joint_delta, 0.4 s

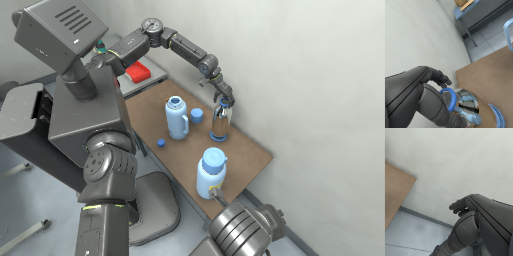R joints -63 71 91 126 87 -81 17, 358 -442 400, 0 0 -100, 100 0 0, 81, tips 13 -10 103, 18 89 104, 3 90 105, -11 90 102, -24 88 86. L joints 104 36 -112 97 92 -38 12, 559 61 285, 0 0 -100, -64 77 0, 63, tips 13 -1 105, 20 -77 106, 6 -77 105, -8 -34 55, -18 -33 50. Torso joints 739. Base. Camera 186 -461 872, 24 58 -78, 93 -38 0

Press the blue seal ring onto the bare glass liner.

L507495516484525480480495t500497500i500501500m500502500r500500499l500500500
